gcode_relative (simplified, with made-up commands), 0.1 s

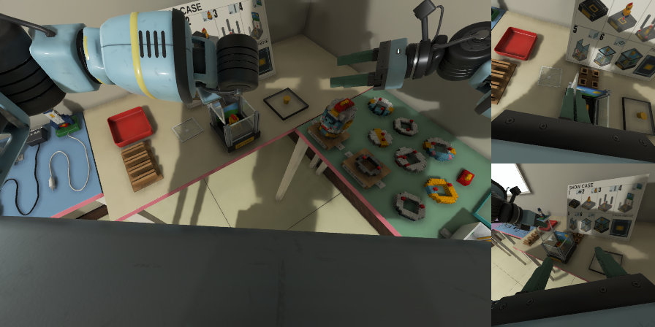R 608 -199 251, 33 85 -41, 93 -36 0, 80. L 586 111 184, 54 38 -75, 58 -82 0, 2. Base. Head 3 60. Camera 183 3 527, 50 3 -87, 5 -100 0

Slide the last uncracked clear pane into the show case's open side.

T2 G91 G1 X0.4 Y0.2 Z-2.9 A0.0 B0.0 C0.0 S0.1
